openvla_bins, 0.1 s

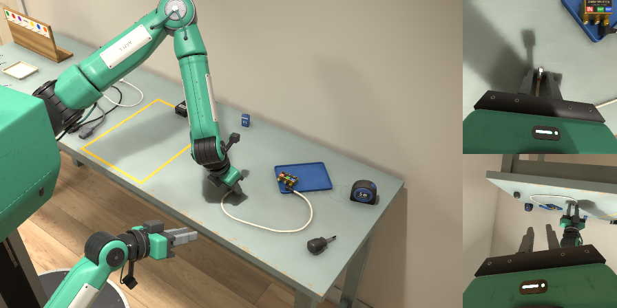R -102 189 1148, 75 -6 66, -66 -14 74, 26. L 7 99 1461, 32 52 79, 67 46 -58, 28. Camera 1836, -1 -76 -65

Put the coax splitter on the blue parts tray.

128 128 128 128 128 128 60 128 125 124 128 128 128 65
